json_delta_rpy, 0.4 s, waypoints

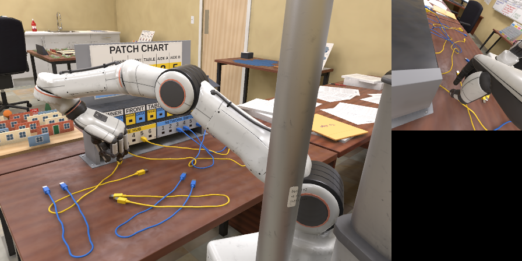R 560 395 61, 19 -6 -98, -24 -97 1, 6, tips 21 47 177, 22 85 178, 8 62 105, -14 57 94, -30 55 85. Base. Camera -389 388 508, 90 -26 -36, -27 -96 2

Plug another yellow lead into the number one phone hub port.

{"arm": {"position": {"x": 5.3, "y": -2.0, "z": -43.6}, "rotation": {"roll": 0.1, "pitch": -0.2, "yaw": -8.9}, "grip": 0.05, "thumb": {"thumb_x": 0.6, "thumb_y": 0.2, "thumb_z": 0.0}, "index": {"index_x": 0.2, "index_y": 0.6, "index_z": 0.4}, "middle": {"middle_x": -0.1, "middle_y": -0.3, "middle_z": -0.2}, "ring": {"ring_x": -0.2, "ring_y": -0.2, "ring_z": 0.4}, "little": {"little_x": 0.4, "little_y": 0.1, "little_z": 0.1}}, "base": {"forward": 0.1, "left": 0.0, "turn_left": 0.0}}
